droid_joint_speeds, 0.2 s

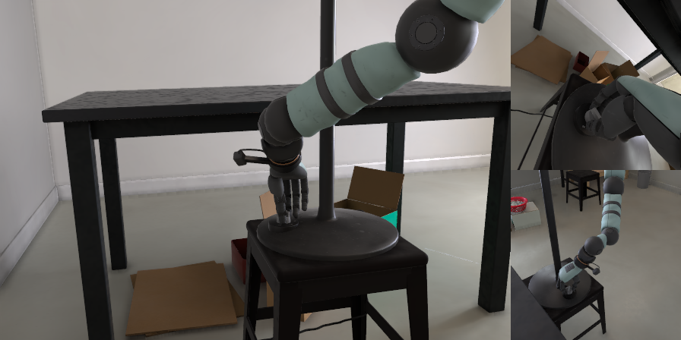R joints -44 23 47 49 -41 18, 474 237 456, -1 -7 -100, 95 -30 1, 19, tips 15 30 124, 22 65 126, 5 65 125, -12 56 122, -30 58 109. Torso joints 246. Base. Camera -429 487 769, 95 -20 -22, -21 -98 -2

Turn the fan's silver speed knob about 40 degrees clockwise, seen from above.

[0.00, 0.00, 0.00, 0.00, 0.00, 0.00, 0.80, -0.022, -0.108, 0.038, 0.008, 0.073, 0.025, 0.000, 0.038, 0.013, 0.000, 0.000, 0.000, 0.000, 0.000, 0.000, 0.000, 0.000, 0.000, 0.00]
